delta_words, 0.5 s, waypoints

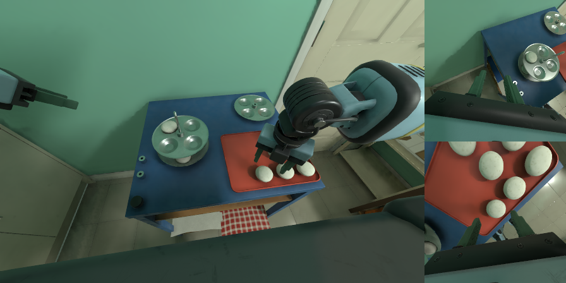R 167 364 200, 0 100 1, 87 0 -49, 66. L -370 220 297, 29 80 52, 87 0 -49, 40. Base. Camera 1249, 0 79 61, 100 0 0

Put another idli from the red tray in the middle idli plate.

R right 2 down 59 near 1 tipaway 0 L left 1 B500500500
